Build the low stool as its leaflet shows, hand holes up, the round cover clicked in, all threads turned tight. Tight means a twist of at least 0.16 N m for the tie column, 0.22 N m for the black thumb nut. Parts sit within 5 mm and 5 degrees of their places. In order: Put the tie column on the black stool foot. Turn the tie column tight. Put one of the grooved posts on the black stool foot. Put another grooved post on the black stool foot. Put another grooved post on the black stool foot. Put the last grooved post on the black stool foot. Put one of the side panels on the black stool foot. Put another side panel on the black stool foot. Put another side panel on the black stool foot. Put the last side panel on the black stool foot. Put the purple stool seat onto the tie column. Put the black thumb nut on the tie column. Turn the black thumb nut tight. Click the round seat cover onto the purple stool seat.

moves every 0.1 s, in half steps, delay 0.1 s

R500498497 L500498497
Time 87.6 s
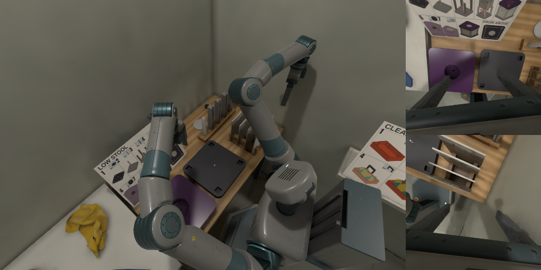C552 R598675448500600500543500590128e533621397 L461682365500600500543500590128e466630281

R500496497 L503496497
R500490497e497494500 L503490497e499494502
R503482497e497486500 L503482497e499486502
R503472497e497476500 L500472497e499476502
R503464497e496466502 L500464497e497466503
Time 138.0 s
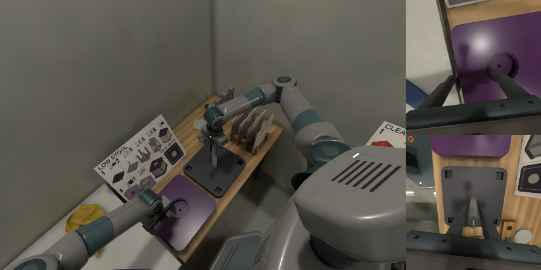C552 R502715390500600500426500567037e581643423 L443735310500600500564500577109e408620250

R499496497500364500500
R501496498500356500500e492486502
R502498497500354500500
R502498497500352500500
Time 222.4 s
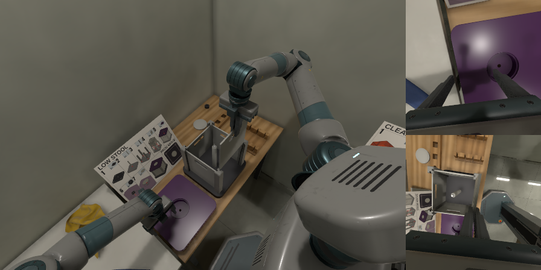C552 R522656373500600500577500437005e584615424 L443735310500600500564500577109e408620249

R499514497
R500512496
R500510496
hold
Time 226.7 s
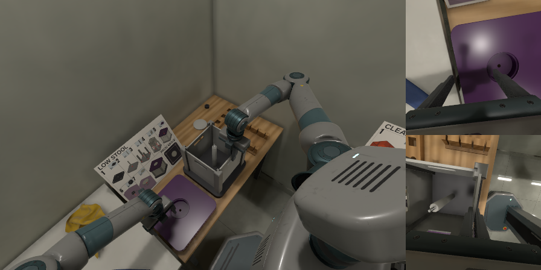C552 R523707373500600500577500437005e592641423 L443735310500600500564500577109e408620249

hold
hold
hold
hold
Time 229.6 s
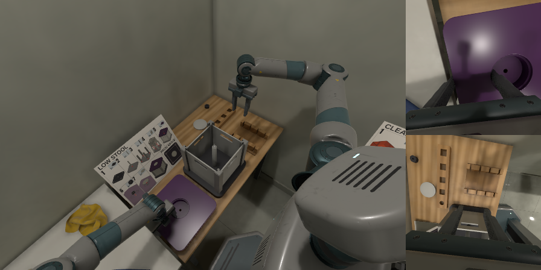C552 R537684434500600499577499437057e620626417 L443749311500600500564500577094e408633249

R529500609 L503412499
R523498585 L504382500
R515498552 L503358499
R506498525503500499503 L501346498e495398466
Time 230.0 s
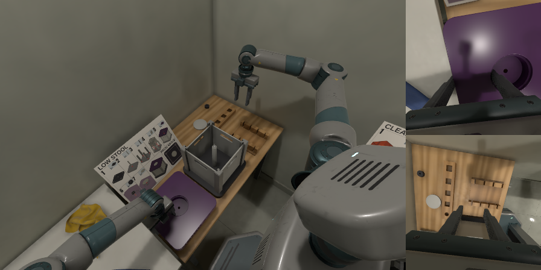C552 R542684453500600499577499437057e619626417 L443733310499600498564502577094e407622247

R502498508 L501342498e499396467
L501342498e504398467
L503342502e507404466
L509346508e512410477
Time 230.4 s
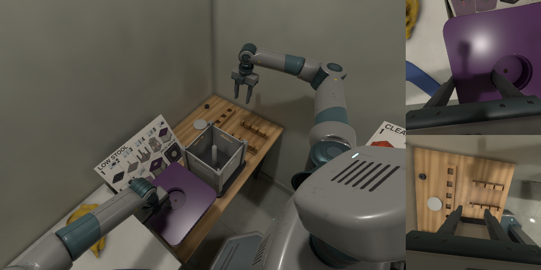C552 R542684454500600500577499437060e619626418 L443711310499600498564502577094e407609244

L527362533e519420507
L548386560504498498500e529436548
L567424589e537458589
L581458609e543482616
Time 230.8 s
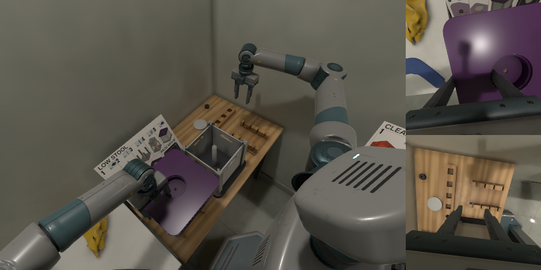C552 R542684454500600500577500437060e619626418 L449689318499600498563502578094e412593248

L589482619e550496628
L592492621e557506629
L592494621e563510626
L593494619e568516622
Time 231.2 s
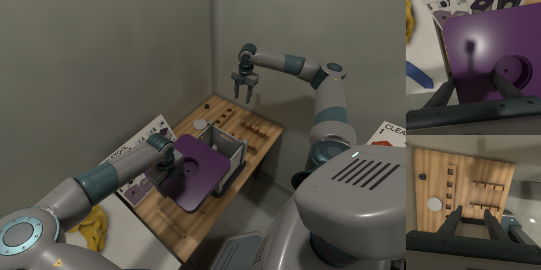C552 R542685455500600500577500437060e619626418 L463687338499600498563503578094e422592270

L592494621e574520619
L591494620e579522612
L589496619e584526608
L587496615e586528600
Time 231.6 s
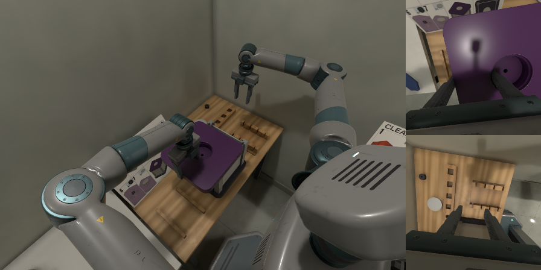C552 R542685455500600500577500437060e619626418 L477687358499600498563503578094e435595290

L572504596e574530581
L555510571
L531510541
L514504518
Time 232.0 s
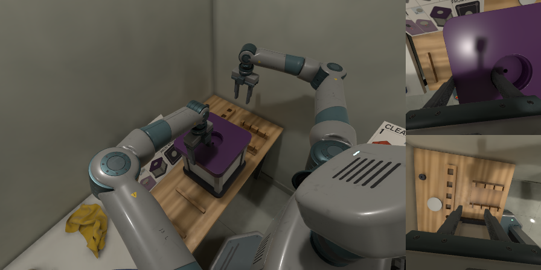C552 R542685455500600500577500437060e619626418 L487689371499600498563502578094e445598300

hold
hold
hold
L503494499505500496500
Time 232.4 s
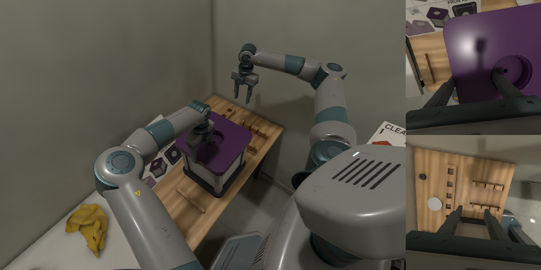C552 R542684454500600500577500437060e618626418 L488690372499600499563502577094e446599302

hold
hold
hold
hold
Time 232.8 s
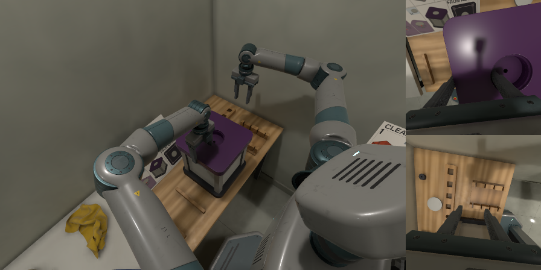C552 R542685455500600500577500437060e619626418 L488690372500600499563501577094e446600302

L500506496504500498500
L500518496
L500530496
L501534498
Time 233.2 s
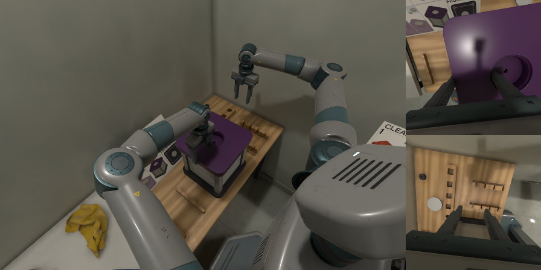C552 R542685455500600500577500437060e619626418 L488693372500600500563500578094e445601302

L501536498504500498500
L501534498
L502524497
hold
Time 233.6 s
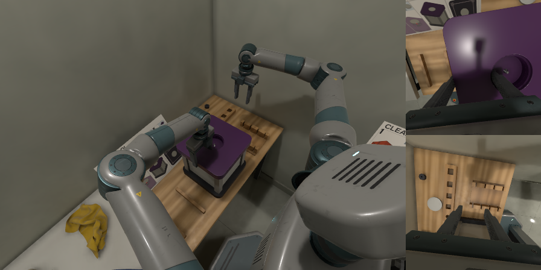C552 R542685455500600500577500437060e619626418 L488699372500600500563500577094e445605303

hold
hold
L501500498503500499522
hold
hold
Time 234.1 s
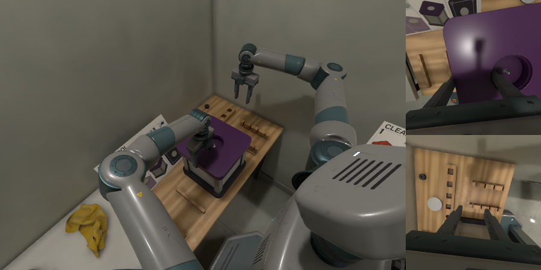C552 R542684454500600500577500437060e619626418 L488699372500600500563500577106e445606303

hold
L500488496
L500468496
L497438493500500500497
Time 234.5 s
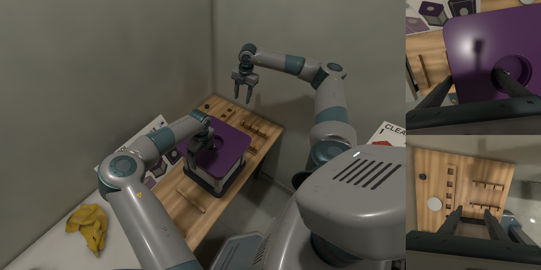C552 R542685454500600500577500437060e618626418 L488699372500600501563499577116e445606302

L490410489
L470408472500500500488e481442467
L440432444
R500496496 L412462422500500500488
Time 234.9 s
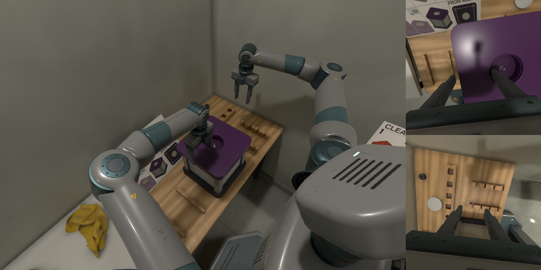C552 R542685455500600500577500437060e618626418 L486688371500600501563499577101e443599299

L395484407
L390494404498500499487
L390498404
L394498406497498501489e432496401
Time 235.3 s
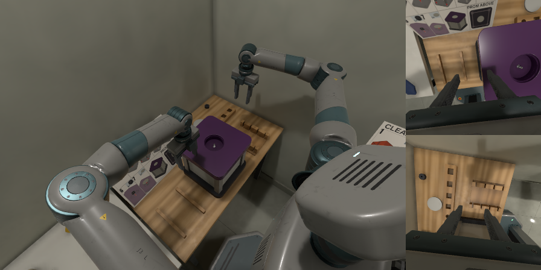C552 R542684454500600500577500437060e619626418 L469683356500600501563499577076e427594280

L397498408e441496405
L408498417497500501495e450498410
L426498430e461502426
L446498450
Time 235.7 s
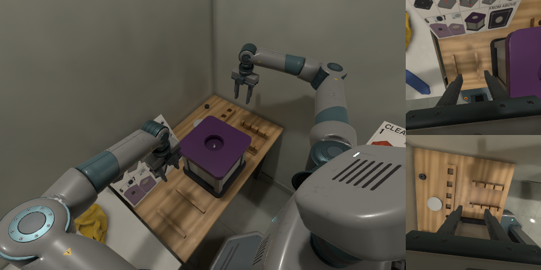C552 R542684454500600500577500437060e619626418 L454684344500600501563499578060e420593268

hold
hold
hold
L500498496
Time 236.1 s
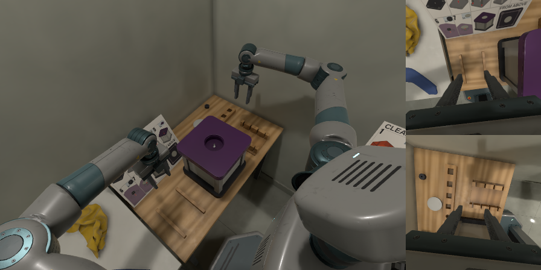C552 R542684454500600500577500437060e619626418 L447683338500600500563500577060e417594261

hold
B500499501
B500493509
B499482525
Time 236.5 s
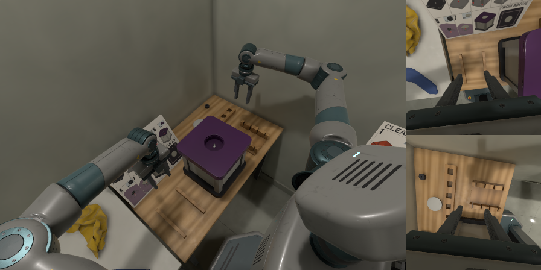C552 R541684454500600500578500437060e618626419 L447683337500600500563500578060e417593261

B499470542
B500460555
B500453563
B500451566
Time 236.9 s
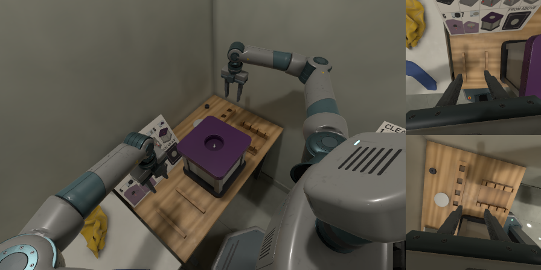C552 R523684461500600500585500448060e602626439 L445683333500600500552500585060e427593252

B500455562
B500462554
B500471541
B500483524
